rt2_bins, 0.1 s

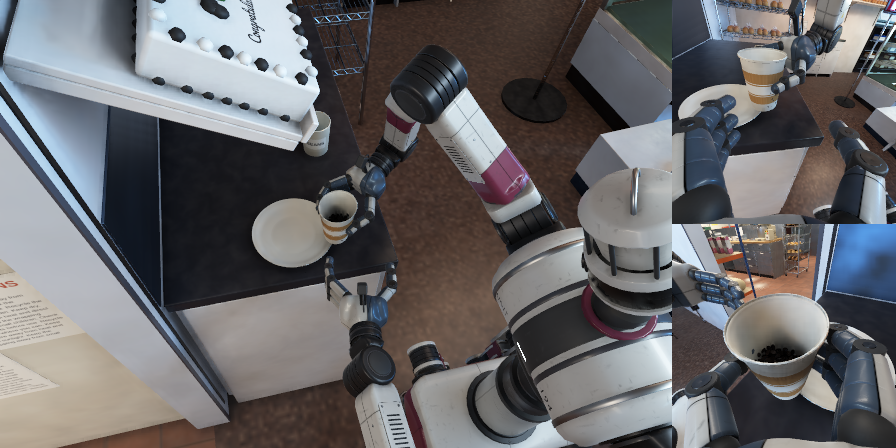R 431 -396 104, 77 57 -31, 60 -80 0, 65, tips 0 -45 145, 23 38 146, 0 38 146, -23 36 146. L 415 -252 110, -20 -95 -22, -98 20 2, 107, tips 0 63 145, 23 -62 147, 0 -62 147, -23 -61 147. Camera 592 173 952, -15 -54 -83, -97 23 3

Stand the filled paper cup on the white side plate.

0 141 122 128 127 129 123 155 128 127 128 128 128 128 128 128 128 128 128 128 128 128 128 128 128 128 36 128 128 128 128 128 128 128 128 128 128 128 128
